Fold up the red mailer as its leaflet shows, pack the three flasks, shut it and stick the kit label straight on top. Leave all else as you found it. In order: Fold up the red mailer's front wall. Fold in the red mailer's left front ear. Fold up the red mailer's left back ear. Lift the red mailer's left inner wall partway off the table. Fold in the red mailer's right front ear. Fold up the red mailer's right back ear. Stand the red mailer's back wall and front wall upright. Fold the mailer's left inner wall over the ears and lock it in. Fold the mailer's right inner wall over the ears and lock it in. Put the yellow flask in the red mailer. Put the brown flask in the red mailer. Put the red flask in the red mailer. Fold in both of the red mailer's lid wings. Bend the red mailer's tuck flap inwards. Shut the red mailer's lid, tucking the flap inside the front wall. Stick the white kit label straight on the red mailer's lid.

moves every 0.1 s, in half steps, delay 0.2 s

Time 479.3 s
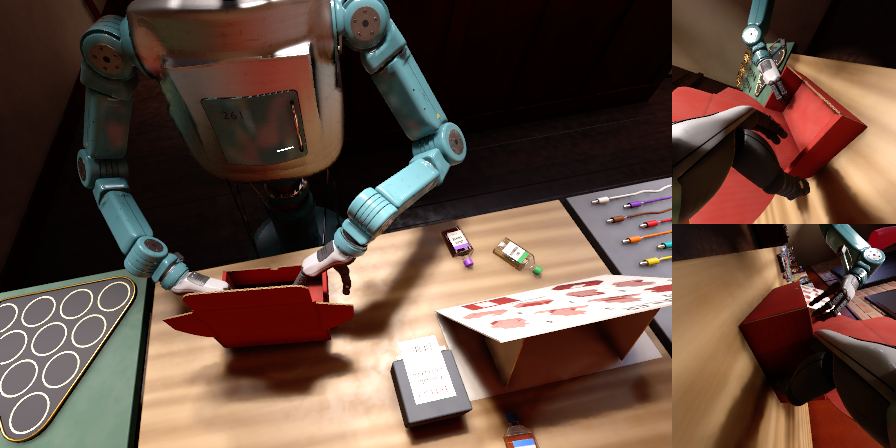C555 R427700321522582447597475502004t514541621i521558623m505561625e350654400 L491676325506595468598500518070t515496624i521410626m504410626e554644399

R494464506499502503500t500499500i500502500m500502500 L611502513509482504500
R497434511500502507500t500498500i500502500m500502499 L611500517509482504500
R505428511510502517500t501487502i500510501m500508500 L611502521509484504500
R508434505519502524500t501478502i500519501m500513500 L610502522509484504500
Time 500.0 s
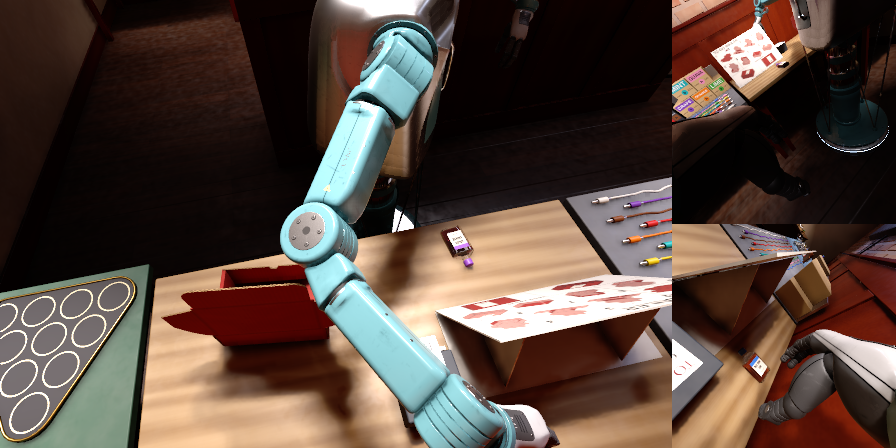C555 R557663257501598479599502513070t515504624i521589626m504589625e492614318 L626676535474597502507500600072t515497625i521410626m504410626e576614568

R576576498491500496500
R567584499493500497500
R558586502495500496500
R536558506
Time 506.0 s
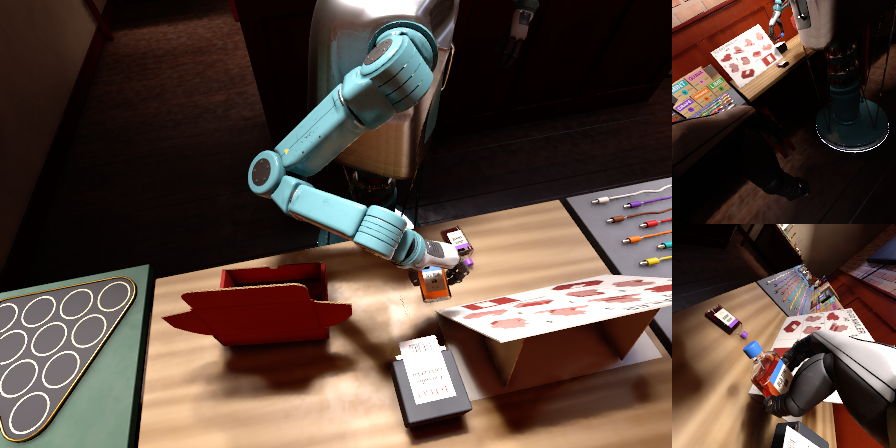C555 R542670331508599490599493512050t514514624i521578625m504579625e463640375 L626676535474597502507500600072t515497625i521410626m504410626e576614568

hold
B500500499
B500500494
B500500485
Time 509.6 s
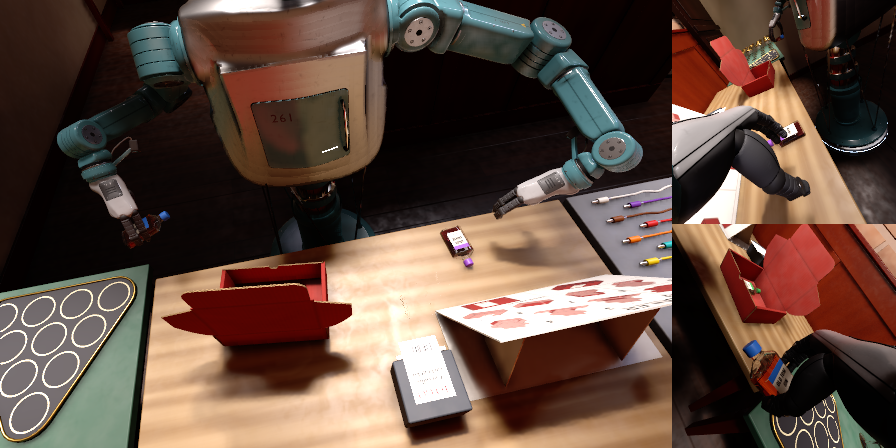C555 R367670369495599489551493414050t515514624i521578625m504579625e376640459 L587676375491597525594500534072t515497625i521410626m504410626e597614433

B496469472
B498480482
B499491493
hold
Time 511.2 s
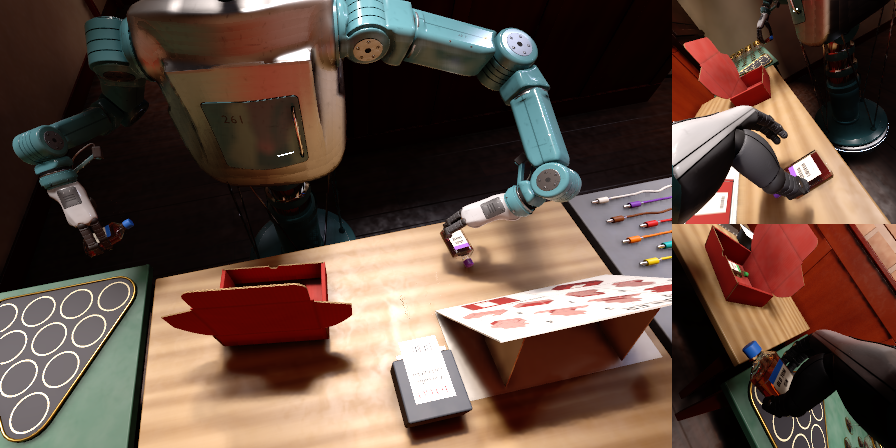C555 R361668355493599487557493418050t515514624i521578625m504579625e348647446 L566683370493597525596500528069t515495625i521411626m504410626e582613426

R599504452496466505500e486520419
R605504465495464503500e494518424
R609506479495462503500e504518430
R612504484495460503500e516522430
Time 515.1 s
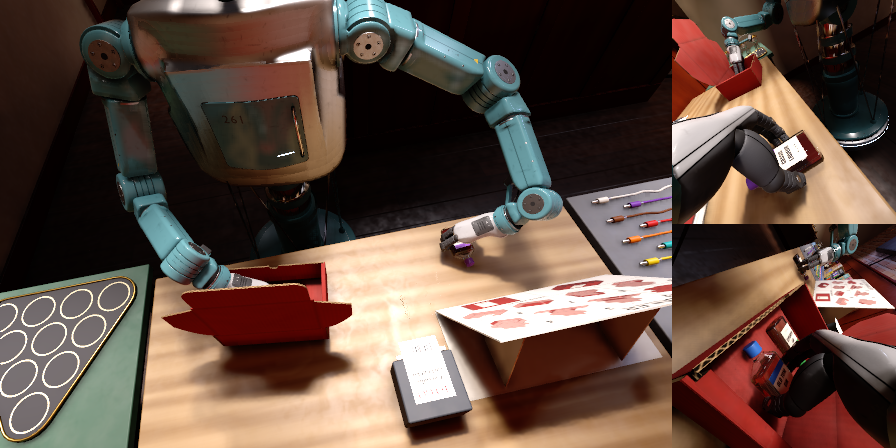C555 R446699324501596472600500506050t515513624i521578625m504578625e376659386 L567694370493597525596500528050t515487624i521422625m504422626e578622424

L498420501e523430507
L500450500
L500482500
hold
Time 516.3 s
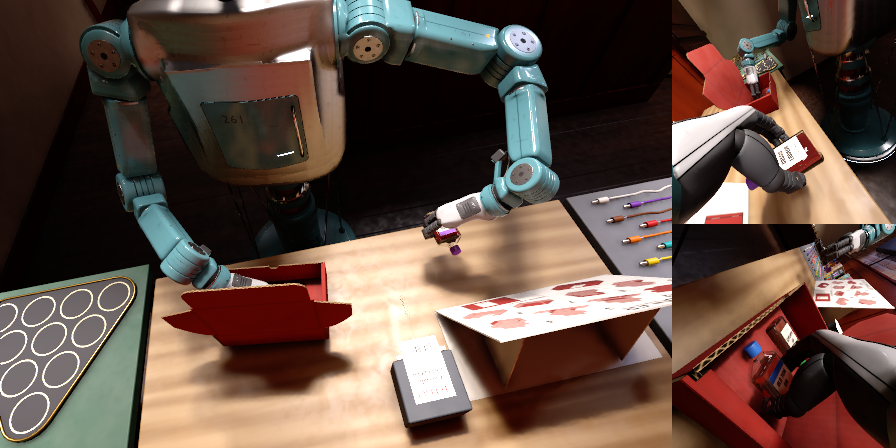C555 R446696324501596472600500506054t515511624i521580626m504580625e376659386 L543674361492596525595500531050t515487624i521422625m504422626e581614422

R486402497500488493500t500497500i500505500 L395498458500480500500
R470424493500474484500 L395496458500478500500
R453442489499462475500 L396494460498476501500
R441452487498456471500 L397496462499468503500
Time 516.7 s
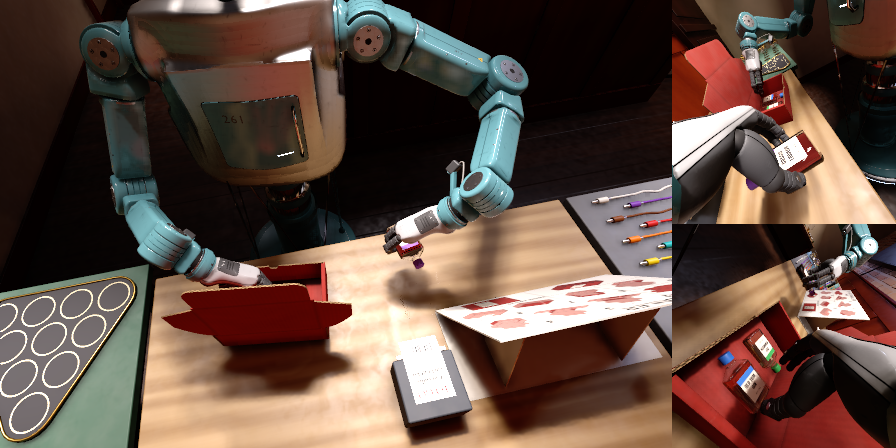C555 R444677324508596472599496513062t515508624i521585626m504584625e372655380 L524673354490597524591499541050t515487624i521422625m504422626e576626414

R437450485496456470500e465476481 L397498462501462502500
R425444480496462474500e469472479 L397500462500458500500
R411440477498470478500 L399500461498456501500
R401444476499474482500 L403500463498452501500
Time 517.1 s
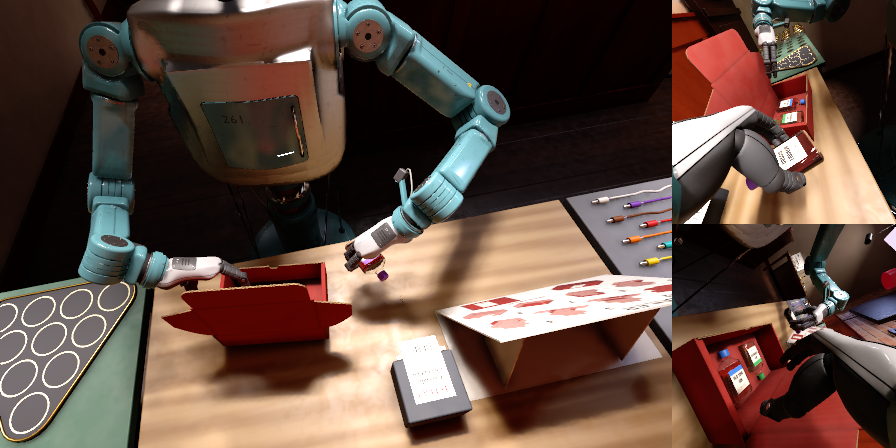C555 R433666321535591477587477543062t515508624i521585626m504585625e363649376 L501673345485596521579499561050t515487624i521422625m504422626e567637406

R404456476499478487500 L409500466500448500500
R440474485499486491500 L413498469500444500500
L416498469498444501500
R500500500 L420502472498444501500
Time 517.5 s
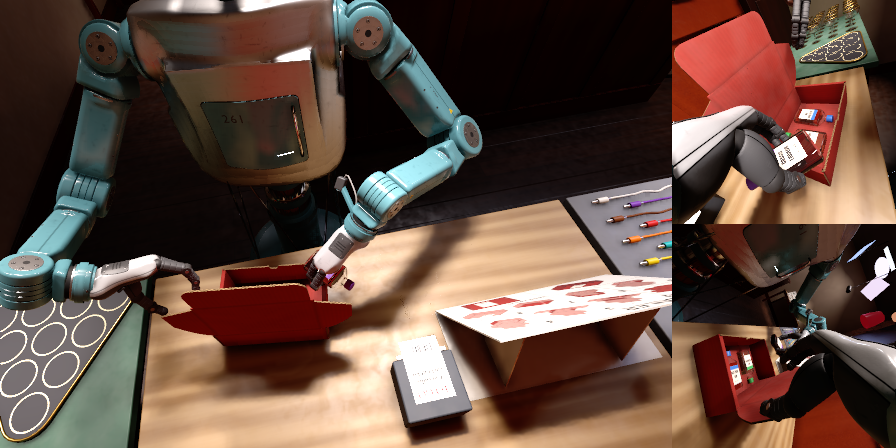C555 R413655316550585483575468558062t515508624i521585626m504585625e357642371 L481673337478597514552499585050t515487624i521422625m504422626e551649399

L424506471500444500500
L428512474502444499500
L437516477499448498500
L462512488499466498500e442512493
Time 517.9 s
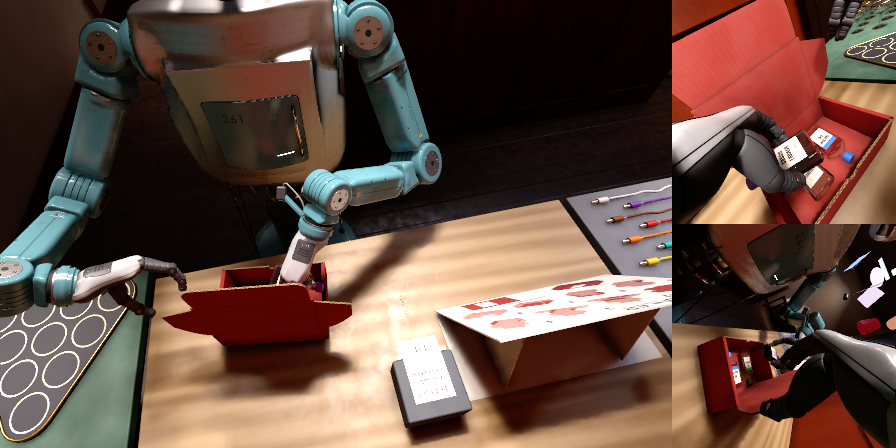C555 R413654316551585483574467559062t515508624i521585626m504585625e357642371 L463674330474596504514500599050t515487624i521422625m504422626e529658394

hold
hold
hold
L500500500
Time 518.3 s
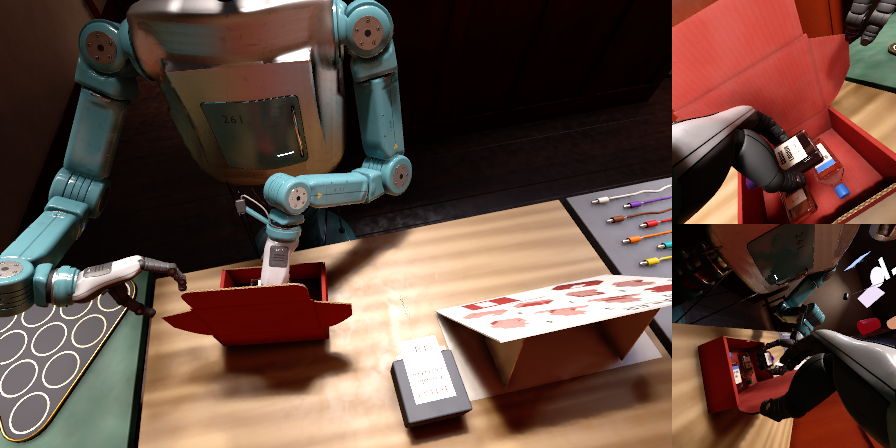C555 R413654316551585484574467558062t515508624i521585626m504585625e357642371 L457675328474597498494500600050t515487624i521422625m504422626e521660394

hold
L500516500
L498544501
L499564503
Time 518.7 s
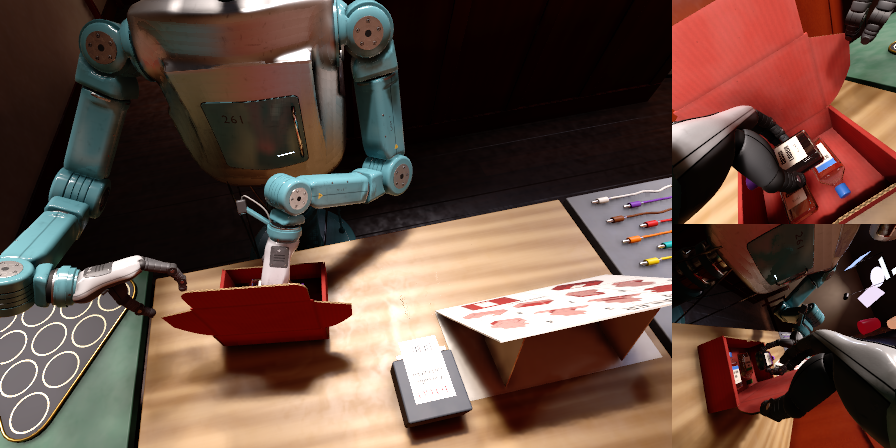C555 R413654316551585483574467558062t515508624i521585626m504585625e357642371 L457677328474597499494500600050t515487624i521422625m504422626e521660394

L501570502
L500560500
L500542500
L501522502
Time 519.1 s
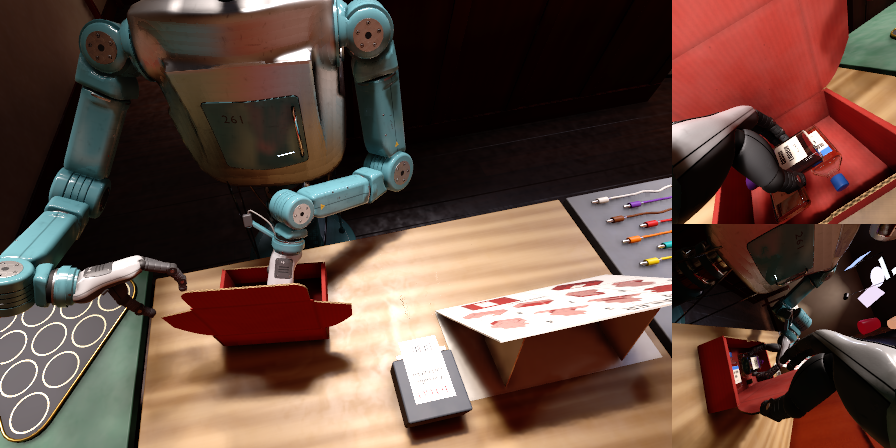C555 R413654316551585483574467558062t515508624i521585626m504585625e357642371 L457690328474597499494500600050t515487624i521422625m504422626e522662399

L501508502
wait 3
Lt501483498i500510499m500506499
R499500494501500502500 Lt500494500i500504500m500502500
R501500467 Lt500501500i500499500m500499500
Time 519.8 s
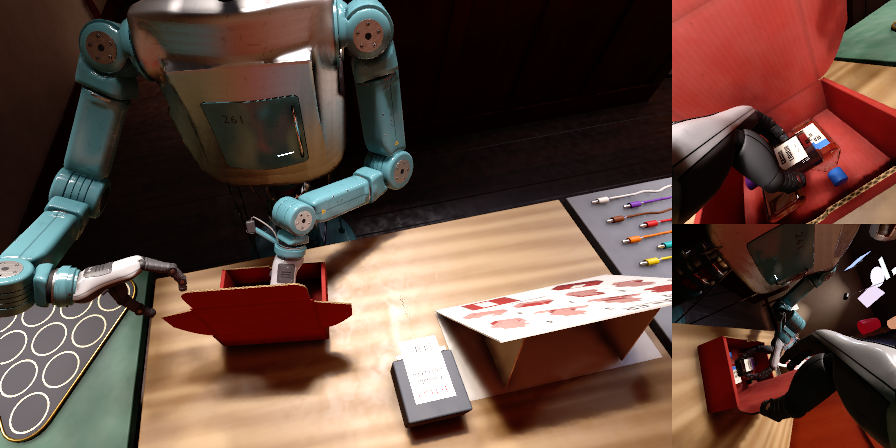C555 R413654316551585483574467558062t515508624i521585626m504585625e357642371 L457693328474597499494500600050t515487624i521422626m504422626e523662400

R504500444 L500494500t500501500i500499500m500499500
R503500458 L499454498t500502500i500498500m500498500e501494483
R501500486 L500412500500502500500t500502500i500498500m500498500e501488467
L510412508498516497500t500505500i500494500m500494500
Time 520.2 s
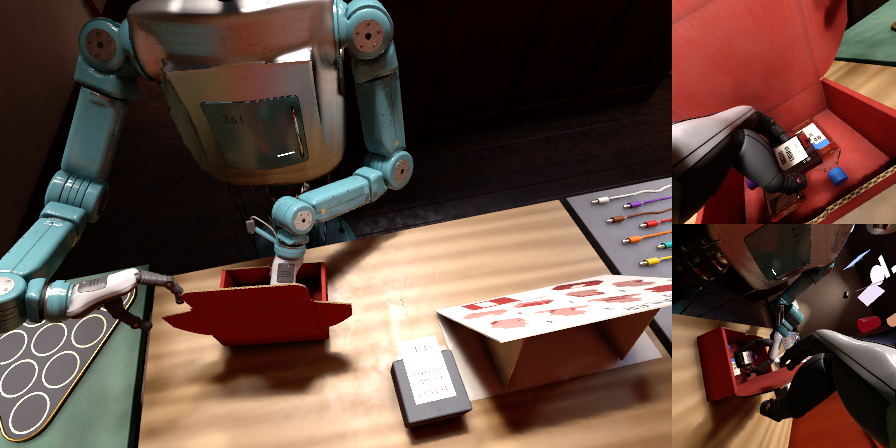C555 R413654308550585484574467558062t515508624i521585626m504585625e360638364 L457690328474597499494500600054t515489624i521420626m504420626e523662399

L520436514496532493500t500503500
L529454517495544489500t500501500
L531464521494552487500
L532468522494554487500
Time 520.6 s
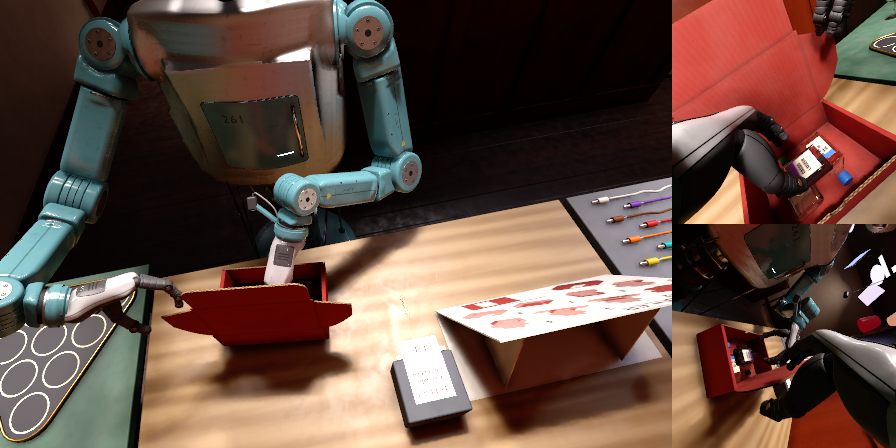C555 R413654308550585484574467558062t515508624i521585626m504585625e360638364 L460674331479598501514502599063t515492625i521415626m504415626e530657393

L532470522494554487500
L532474525494554487500m500500499
L532476525493554488500
L534478521494554490500
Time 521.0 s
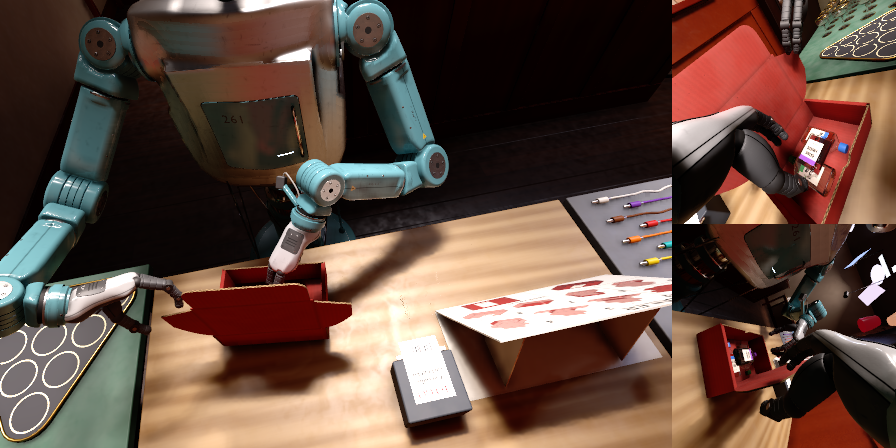C555 R413654308550585484574467558062t515508624i521585626m504585625e360638364 L469668337491600502557503582062t515492625i521415626m504415625e543650390

L534480514492554491500
L536480506488554496500
L538480501487552501500
L540480492484550508500
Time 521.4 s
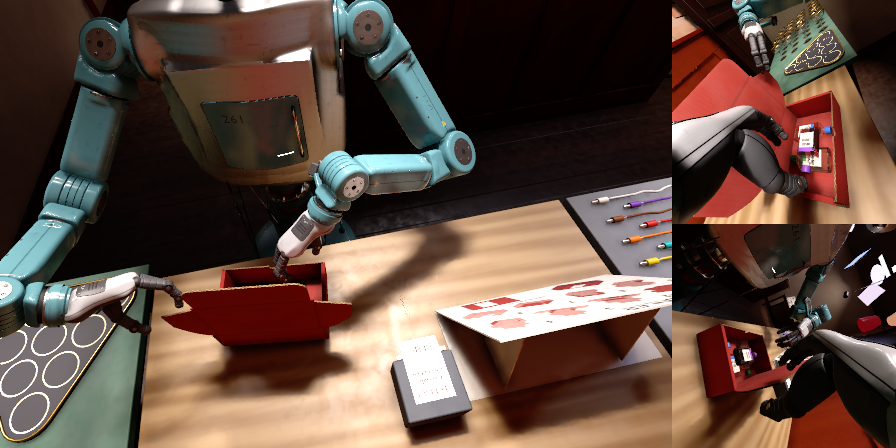C555 R413654308550585484574467558062t515508624i521585626m504585625e360638364 L475664339496600498582504558062t515492625i521415626m504415625e554641389

L540482485479550512500
L541482475479550515500
L541482468479550515500
L542484465477550516500
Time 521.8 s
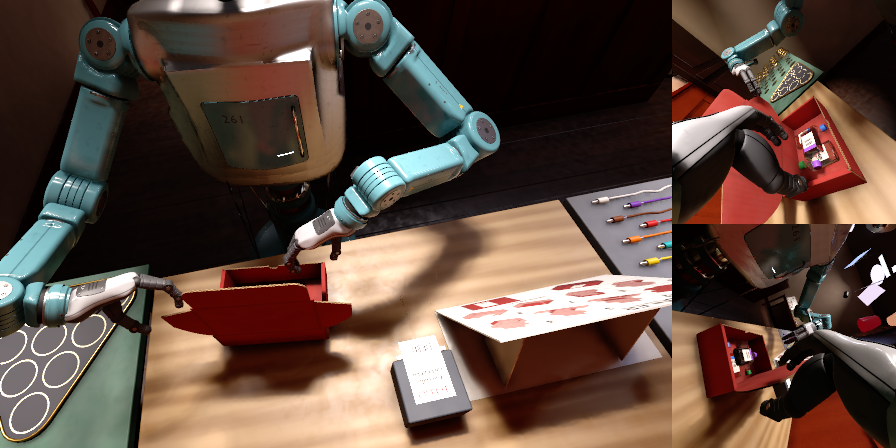C555 R413654308550585484574467558062t515508624i521585626m504585625e360638364 L484659336486598487596517523062t515492625i521415626m504415625e564634393

L542488465477548516500
L542490465477548516500
L541490463477550516500
L541492463476550515500
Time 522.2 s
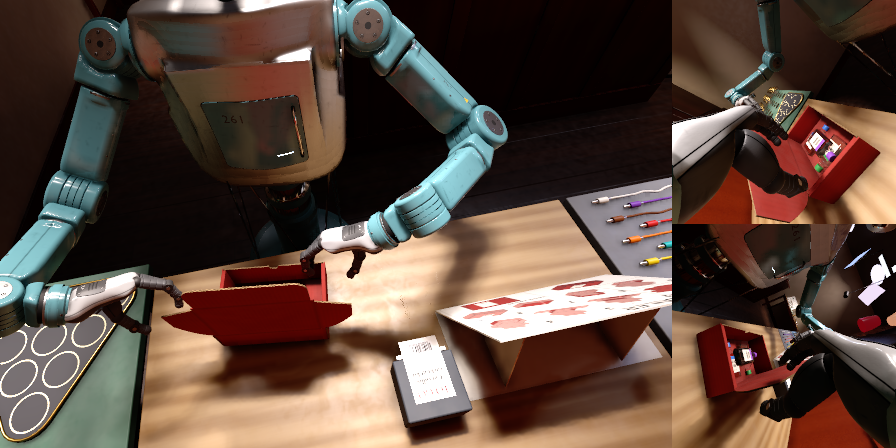C555 R413654308550585484574467558062t515508624i521585626m504585625e360638364 L493656327466591479593530480062t515492625i521415626m504415625e564632391

L538492463478546513500
L525494449485530509500
L509498438
L502502457
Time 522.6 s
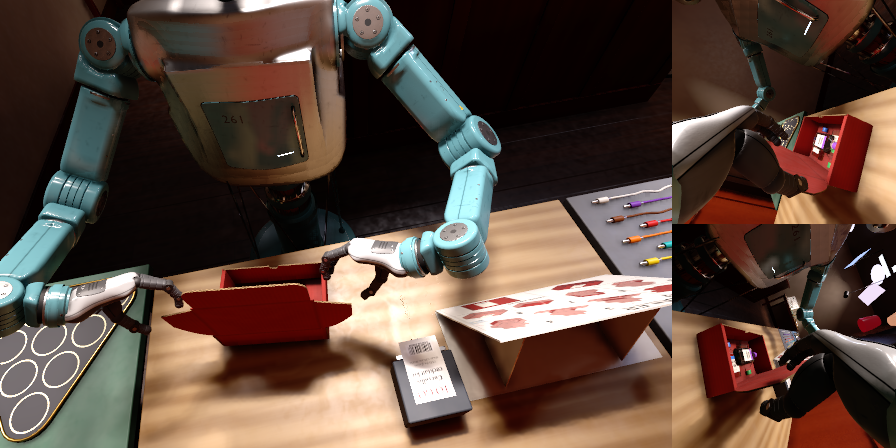C555 R413654308550585484574468558062t515508624i521585626m504585625e360638364 L499654317451585478581534451062t515492625i521415626m504415625e558631381

hold
L502500499
hold
hold
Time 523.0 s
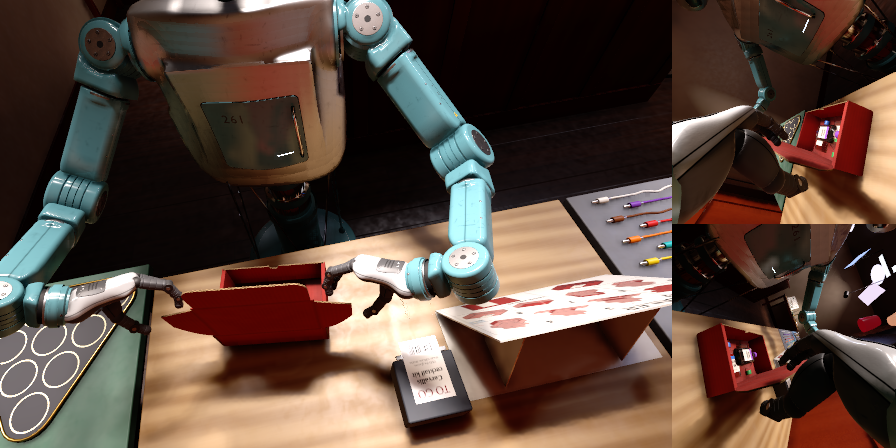C555 R413654308550585484574467558062t515508624i521585626m504585625e360638364 L499654313452585478581533452062t515492625i521415626m504415625e554630376

hold
hold
L502502499
hold
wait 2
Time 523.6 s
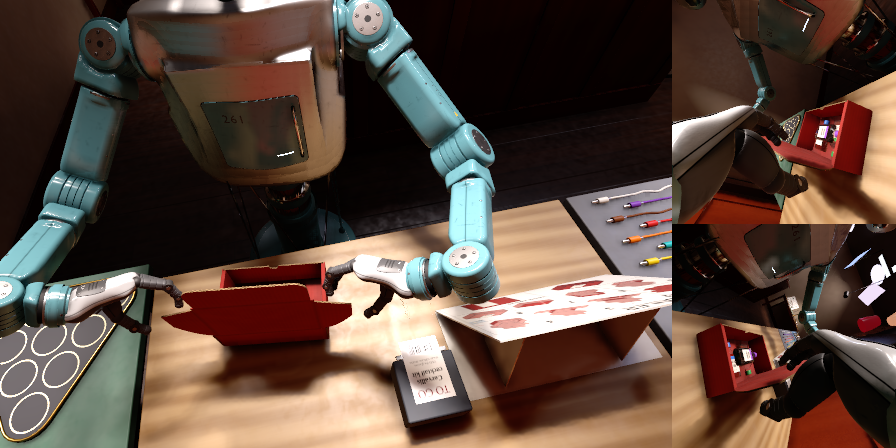C555 R413654308550585484574467558062t515508624i521585626m504585625e360638364 L500654313452585478581533452062t515492625i521415626m504415625e554630376

R519502500500504500500 L482502497500496500500
R537506499500508500500 L465506496500494500500
R545508501500508500500 L456508496500492500500
R540506501500512500500 L457506495500490500500
R528504504500526500500 L471504499502476499500
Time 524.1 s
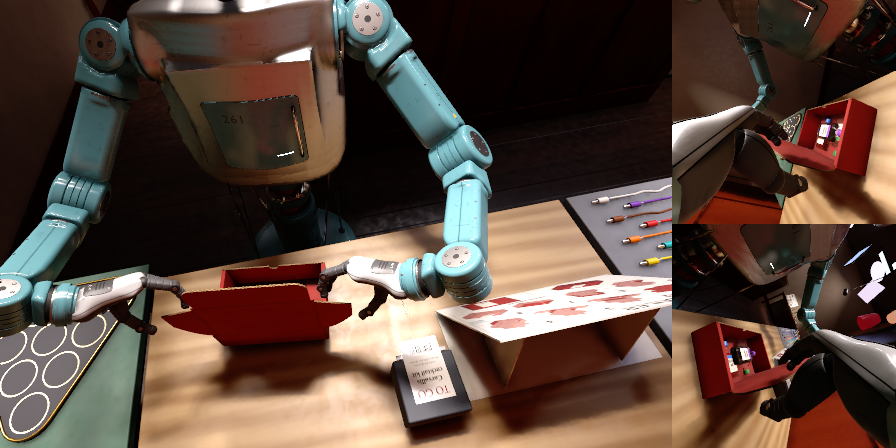C555 R419655308549585482577467555062t515508624i521585626m504585625e363640365 L494655312453585476583533455062t515492625i521415626m504415625e553632376

R516502507501540502500 L484502505503460498500
R508500514505546504500 L491500512504454495500e540506551
R508500516509546506500 L492498517508454493500
R510500517509546506500t501501500 L490500518510454494500t501499500
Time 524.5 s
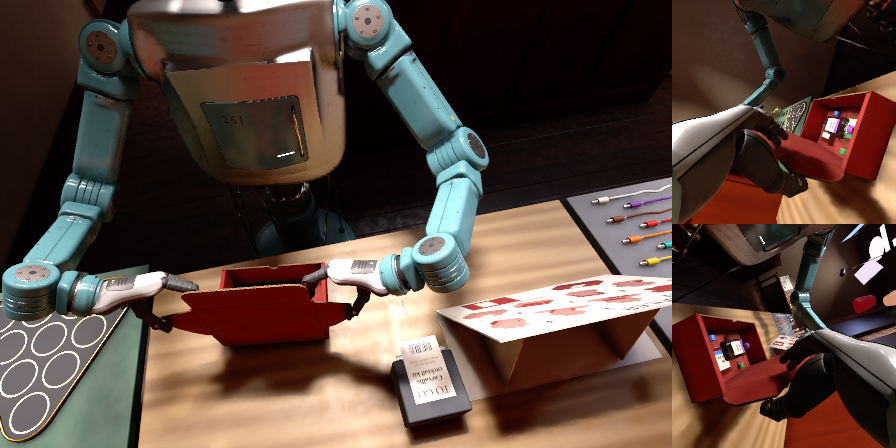C555 R423656309541587472589469533063t515507624i521585626m504585625e361646373 L489656313462587468592532477063t514492625i521415626m504415625e557634383

R512500516511546507500 L487500517511454495500t501497500i500501500m500501500
R515500517513546506500t502502500m500501500 L483500518514454496500t502491500i500504500m500503500
R518502517515546505500 L479500515514454496500t502486500i500508500m500504500
R525502518516546504500t502502500e525522518 L473500514517454497500t502489500i500506500
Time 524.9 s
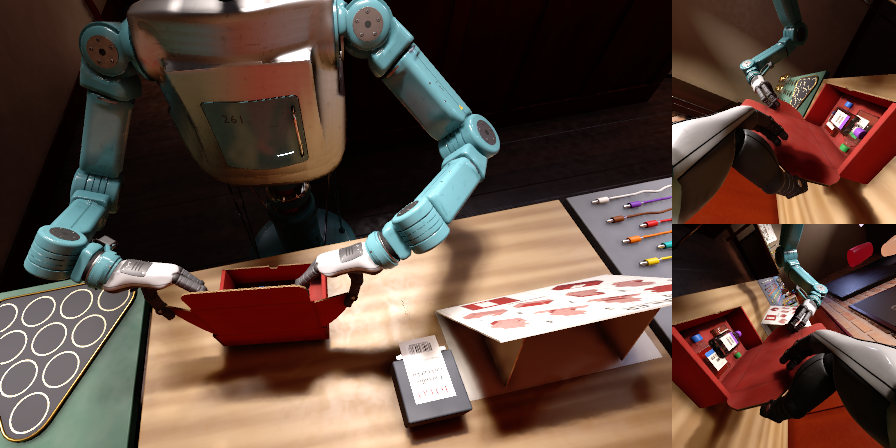C555 R425656312526591467596472499063t514507624i521585626m505585625e359650380 L488656316478591465595528512061t514492624i521416626m504415625e562634389

R534500517519544505500t502503500m499501500 L464500515521456499500t501503500i500496500m500498500
R553502517527536502500 L446502512526464501500t501508500
R558502514529526501500 L440500506529474501500t501509499
R516500504508506502500t503504501 L484500500510492501500
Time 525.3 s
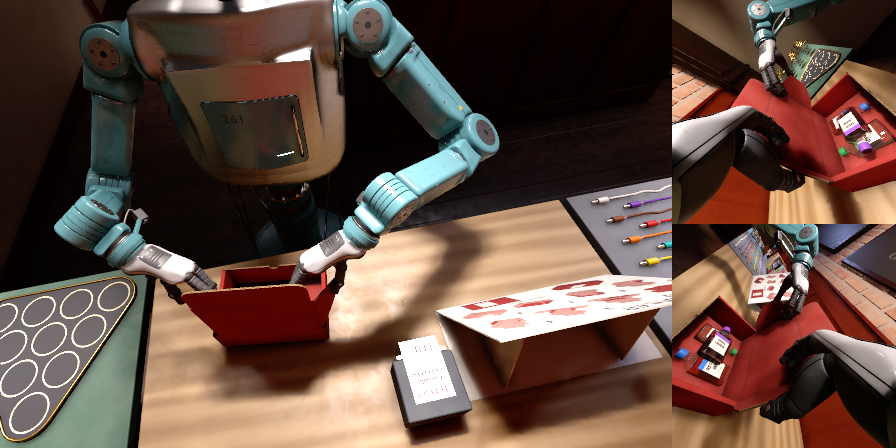C555 R430656316515595472592477470063t514507624i521585626m504585625e366654381 L482657319488595471588523541055t514488625i521418626m504417625e558637387

R466498495484488500500 L534500498486512499500t503502500m500498501
R453498491479474496500m500501501 L547498497478528499500t503499500
R465496489484464496500t501502500 L535496493484536500500
R475498485487460498500 L528496488488538503500t502498501
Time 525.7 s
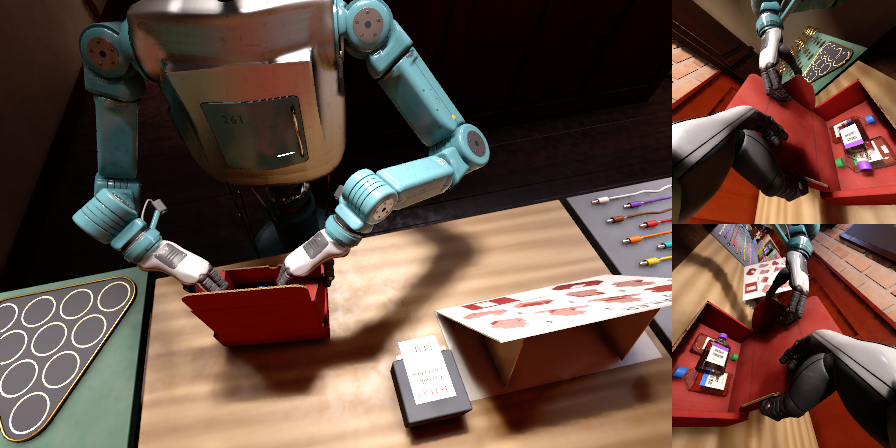C555 R429656316516595472593476472061t516510625i521585626m504586625e363653382 L482656319487595471589523538066t515495624i521415626m504414626e560635388

R474492488489462497500t500500499m500499500e482482485 L528492492488538503500t501497501m500501500
R461468501492466498500t499498500e478478483 L540470504491534501500t499498500m500501499
R451450511496472498500 L549450515496526500500t499498500
R464462510500484500500 L534462514498516501500
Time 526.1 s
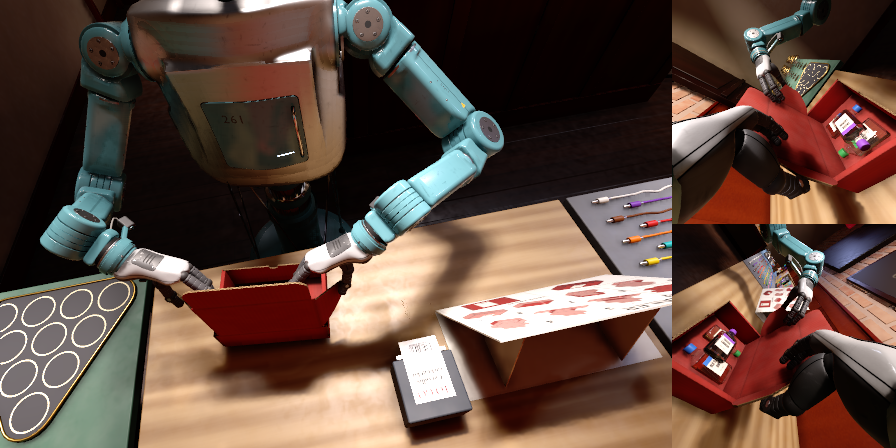C555 R424654314525592470596473498060t517511624i521585626m504586626e358649379 L487654318479592468595527514064t516493625i521415626m504414626e564631389

Rt499499500
hold
L499500498
R500500500
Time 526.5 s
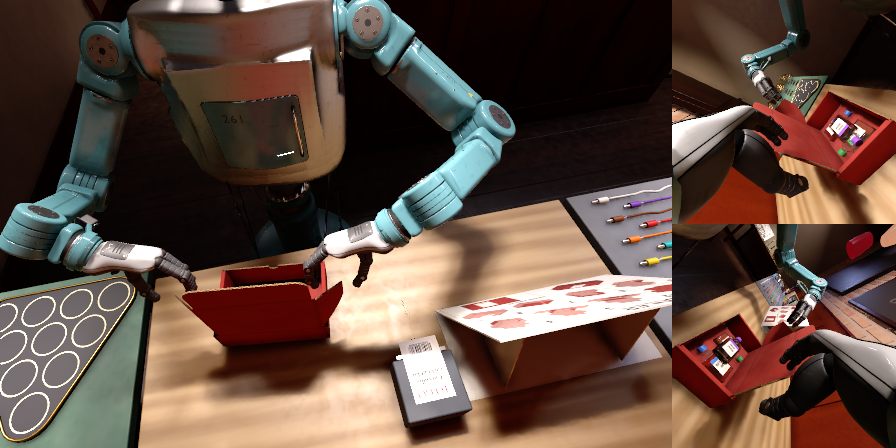C555 R419648315528592472596473508062t516508625i521585626m504585626e355646377 L493648320475592469596527504062t516492624i521415626m504415625e567628390

hold
hold
R501500502
hold
hold
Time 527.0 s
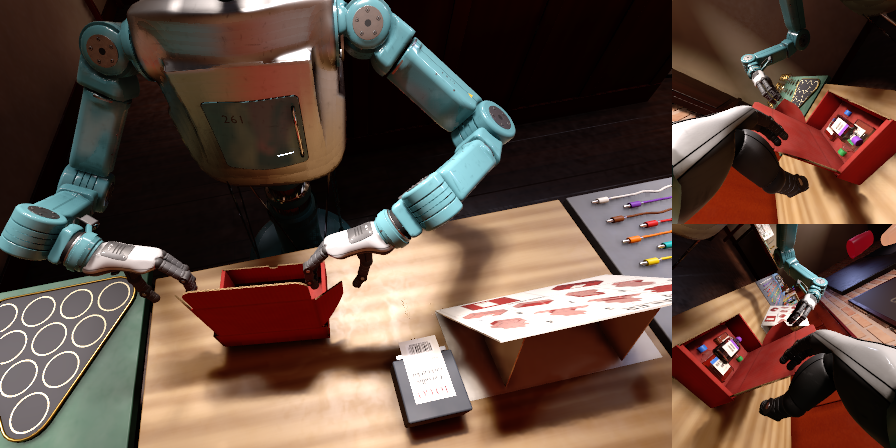C555 R419648315528592472596473508062t515508625i521585626m504585626e355646377 L493648320475592469596527504062t516492625i521415626m504415625e567628390

hold
R482480497518508503500t500494500i500506500m500506500 L477478535501494502500t500495500i500504500m500505501
R467466492534516505500t500492500i500508500m500508500 L455456569503490505500t500489500i500510500m500511501
R470476474542520507500 L447446586504488507500t500489500i500511500m500512500
R483500452544520506500m500503499 L449450582506486506500t499489500i500511500m500513500
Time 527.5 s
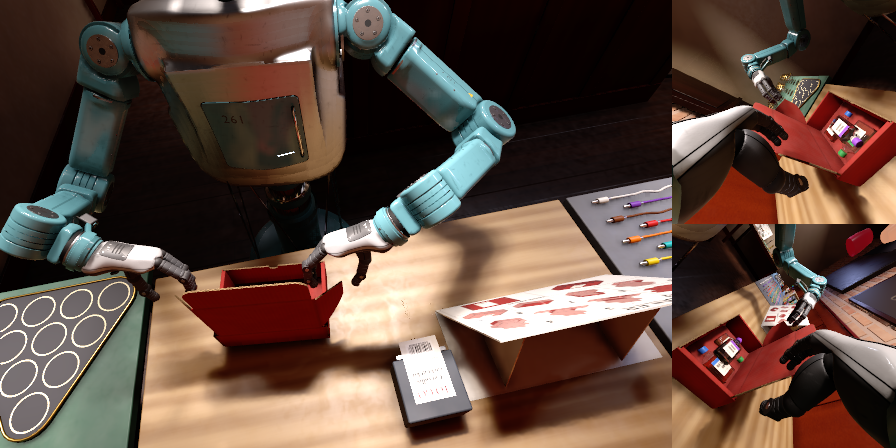C555 R415645315525595482597475499071t515504625i521590626m504590626e354643374 L488643327475592468595529508054t516488625i521418626m504419626e569627392

R494516431544520506500 L455458560509476511500t499490500i500508500m500506500
R500530427542520507500 L458466535510468517500t500492500i500507500m500506500
R518552449543520509500 L462470495512460521500t500497500i500505500e472530482
R538574474542520507500 L466472462513454522500t500499499i500503499e456540466
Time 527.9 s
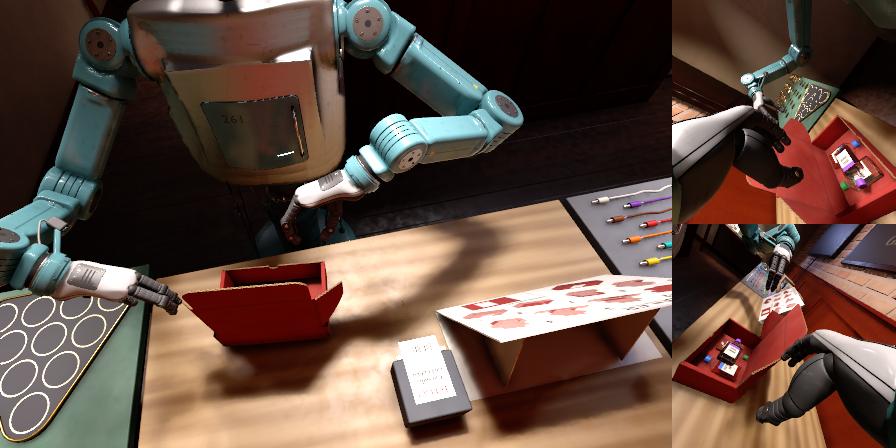C555 R413646305520598507596482480078t515500625i521593626m504593625e360635361 L479635339474591469592533522031t515476625i521429626m504430626e570626394

R548586487542520507500 L473478448516452523500t501492498i500507498m500504499e449540463
R546582491537518508500 L478484448516450523500t500499500i500501500m500501500
R528550497522512505500 L482486450513450522500
R509518499508504502500 L483490452513450522500
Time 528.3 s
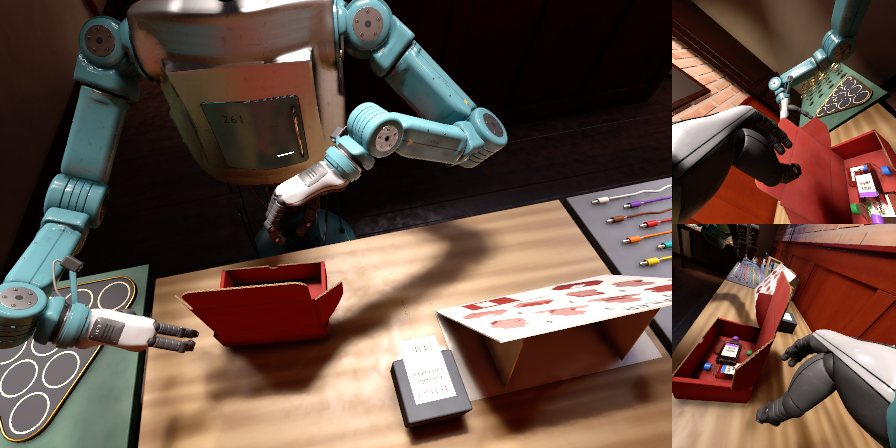C555 R421662301518592535593496463078t515500625i521593626m504593625e371634356 L473630332470590469573543554021t515471624i521436625m504435625e559634386

R500502500 L484490454513450522500
L484492454513452522500
L484492454513452522500
L483492457513450522500
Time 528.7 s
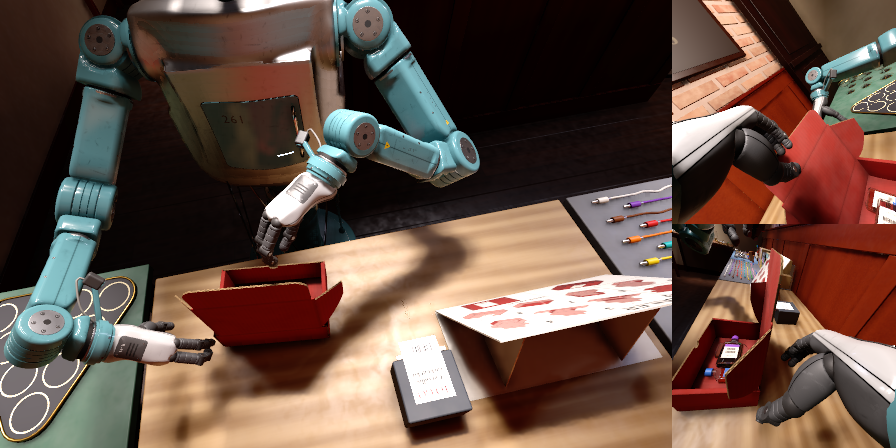C555 R423666301517589541592500460078t515500625i521593626m504593625e373633355 L469627322467588467541545579024t515473624i521434626m504434625e546641380

L483490457512450521500
L484490458511454519500
L491494473507472512500
L497500490503490505500
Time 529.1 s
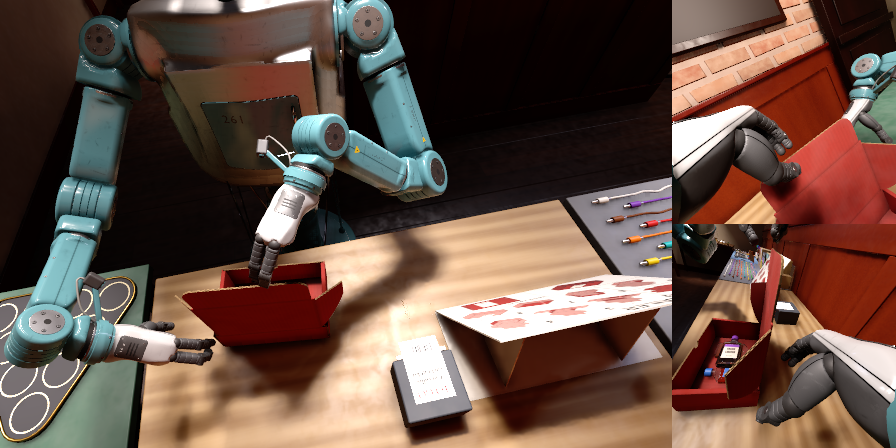C555 R423666301517590541592500460078t515500625i521593626m504593625e372633355 L465625312465586463502540592024t515473624i521434626m504434625e530644373

L502500499500498500500
hold
hold
L498530501t500497500i500504500m500503500
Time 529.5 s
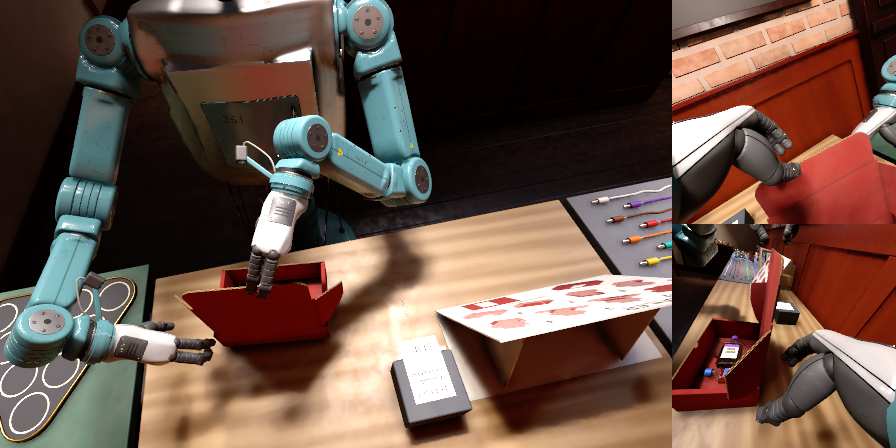C555 R423666301517590541592500460078t515500625i521593626m504593625e373634355 L465625310465586462493537592024t515473624i521434626m504434625e527644372

L498556501t500495500i500506500m500505500
L500558500t500495500i500506500m500505500
L500540500t500495500i500506500m500506500
L500522500t500495500i500506500m500506500
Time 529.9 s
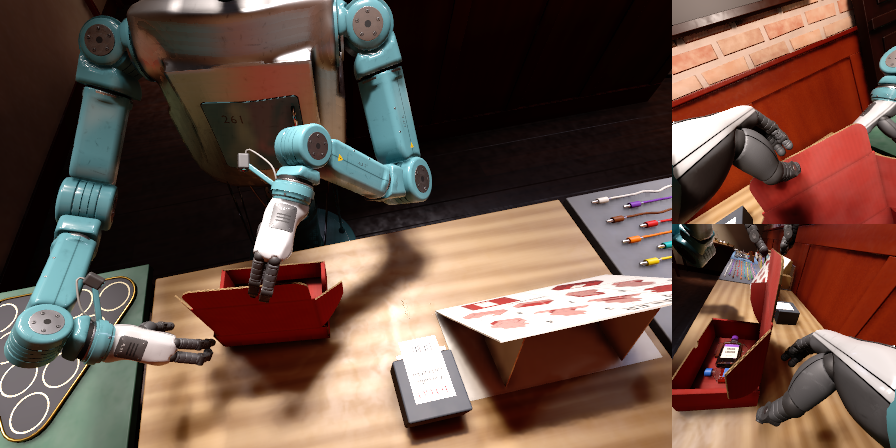C555 R423666301517590541592500460078t515500625i521593626m504593625e372634355 L464632310465586462493538592017t515470624i521438626m504438626e529649378

L500510500t500495500i500506500m500506500
Lt500495500i500507500m500506500
Lt500495500m500506500
Lt500499500i500503499m500501500
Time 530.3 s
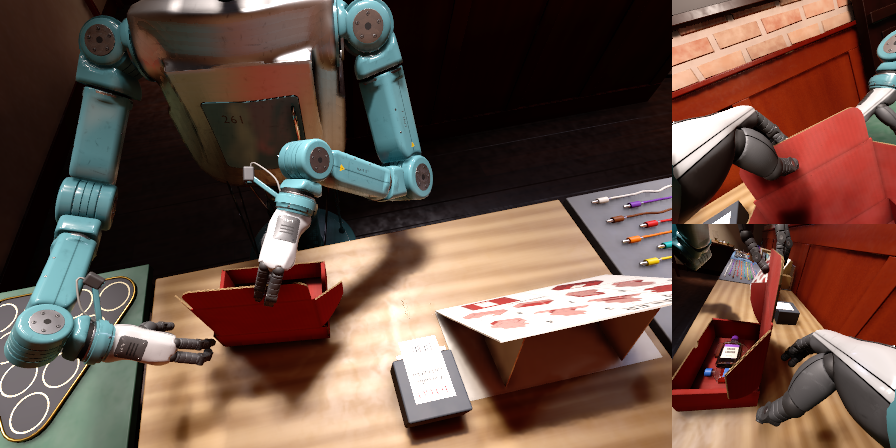C555 R423666301517590541592500460078t515500625i521593626m504593625e372634355 L464636310465586462493538592003t515464625i521445626m504445626e530650380

Lt501490496i499508496m500502498
Lt502481492i499513494m500504497
L501502502497500499500t503473489i499514493m500506496
L500504512486500499500t503473489i499512494
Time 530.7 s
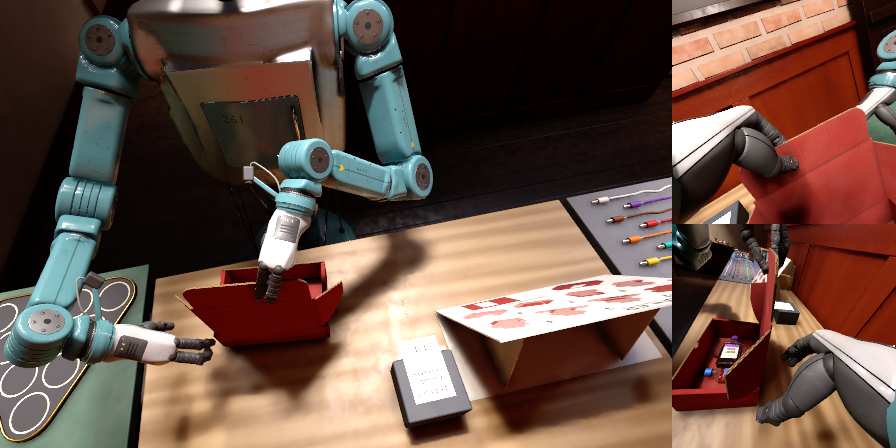C555 R423666301517590541592500460078t515500625i521593626m504593625e372634355 L464636310465586463493537592001t515465625i521449626m504448625e530650380

L499506522471500499500i498511494m500502498
L499508526464500498500t502475490m500502499
L498510524461500498500t502478491i498514493m500504498e526524562
L499512522461500498500
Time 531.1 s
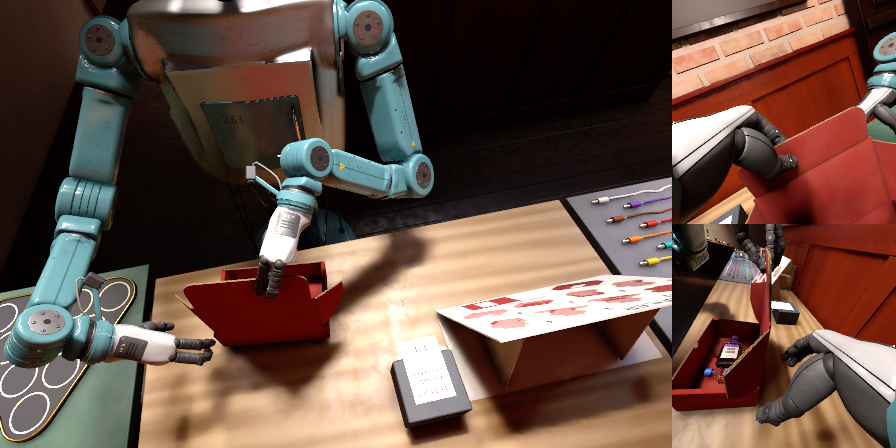C555 R423666301518590541592500460078t515500625i521593626m504593625e372634355 L464637313466579449493552585000t516461624i521447626m504449624e532654387

L498514520463500497500i498516493m501506497
L498518520463500497500
L497524518463500497500t500480491
L500532519461500498500
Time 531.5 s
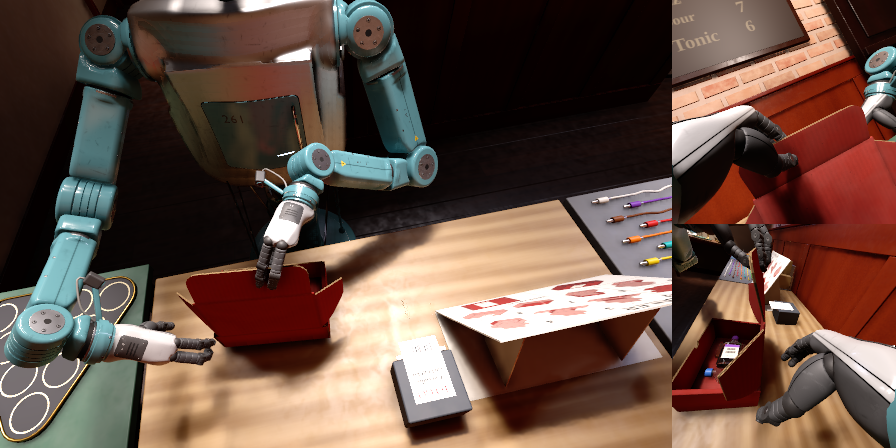C555 R423666301518590541592500460078t515500625i521593626m504593625e373633355 L464638317468563430494573568000t517460624i519447626m505449624e536658401

L500542516463500497500e493518577
L500562512465500496500t500483493i502517493m500508496e491514566
L499578505467500496500t499485494i502519492m500510495e492508545
L498566501482500497500t501484493i501519492m500509496e496504521
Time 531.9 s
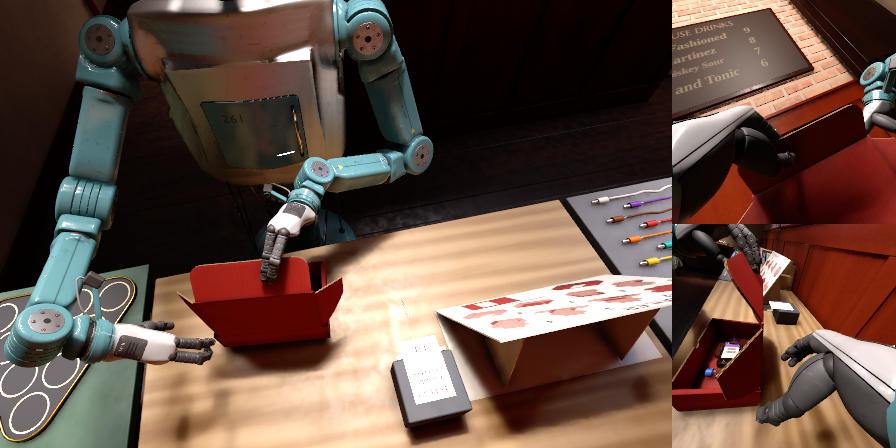C555 R423666301518590541592500460078t515500625i521593626m504593625e373633356 L464643320469541415496589545000t517457622i518445626m505445625e535662415

L497536499t501480491i499516493e499500505
L498526497504502500500t502481491i499517492e499500503
L498524497
hold
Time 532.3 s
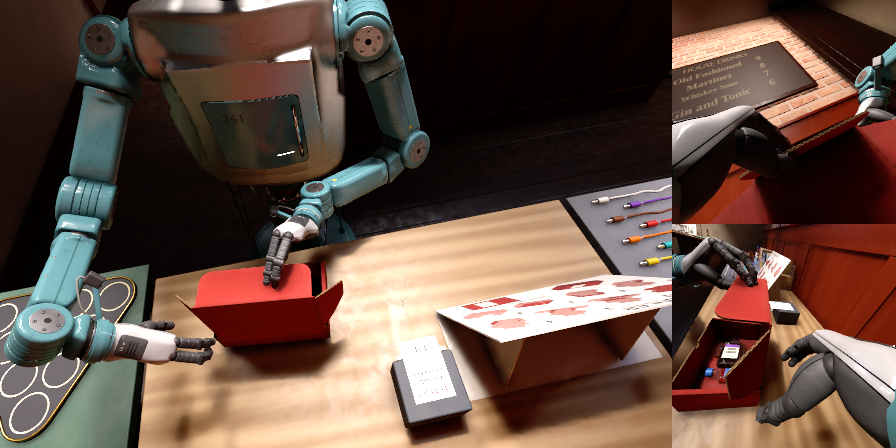C555 R423666301517590541592500460078t515500625i521593626m504593625e373633355 L464648321470532410497594534000t516459623i521446626m505442626e535662418

Lt501485494i498514494m500510496
Lt500494498i499505498m500504499
Lt500501500i499500500m500499500
Li499499500
